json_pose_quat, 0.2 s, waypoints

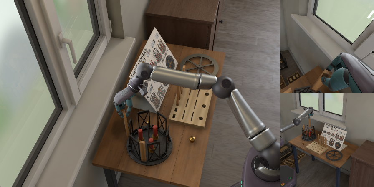R 729 -45 314, -8 25 -97, 88 47 4, 1, tips 15 34 124, 16 56 126, 6 45 63, -10 43 56, -22 42 50. Base. Camera 315 852 1631, 22 -60 -77, -96 -28 -5
{"arm": {"position": [0.729, -0.045, 0.314], "rotation": [0.100, -0.508, -0.851, -0.085], "gripper": 0.001, "thumb": [0.015, 0.034, 0.124], "index": [0.016, 0.056, 0.126], "middle": [0.006, 0.045, 0.063], "ring": [-0.010, 0.043, 0.056], "little": [-0.022, 0.042, 0.050]}, "base": [0.000, 0.000, 0.000]}

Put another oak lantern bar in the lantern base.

{"arm": {"position": [0.729, -0.045, 0.256], "rotation": [0.100, -0.508, -0.851, -0.086], "thumb": [0.016, 0.046, 0.121], "index": [0.018, 0.044, 0.122], "middle": [0.006, 0.045, 0.062], "little": [-0.021, 0.042, 0.051]}}
